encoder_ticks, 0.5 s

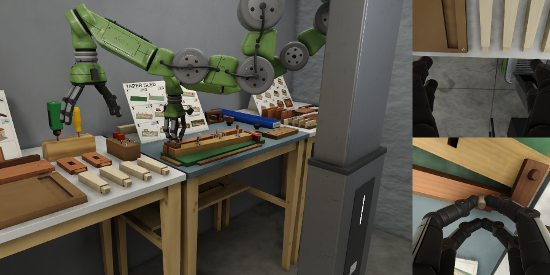R joints -33 42 6 48 140 118 66, 560 112 66, 0 0 -100, -28 96 0, 5, tips 19 -10 146, 18 12 146, -18 5 145, -18 -5 145. L joints 45 2 83 32 72 -162 117, 411 528 243, 0 0 -100, 0 -100 0, 126, tips 18 74 147, 18 -74 147, -18 -74 147, -18 74 147. Torso joints 808. Base. Camera -467 908 436, 70 -66 -27, -69 -73 1
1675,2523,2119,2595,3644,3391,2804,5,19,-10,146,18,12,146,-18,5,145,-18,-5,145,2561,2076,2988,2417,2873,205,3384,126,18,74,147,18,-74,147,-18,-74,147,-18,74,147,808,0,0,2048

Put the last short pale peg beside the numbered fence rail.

1675,2520,2120,2597,3644,3392,2804,8,19,-11,146,18,13,146,-18,6,146,-18,-7,146,2561,2076,2989,2416,2873,205,3384,126,18,74,147,18,-74,147,-18,-74,147,-18,74,147,807,0,0,2048
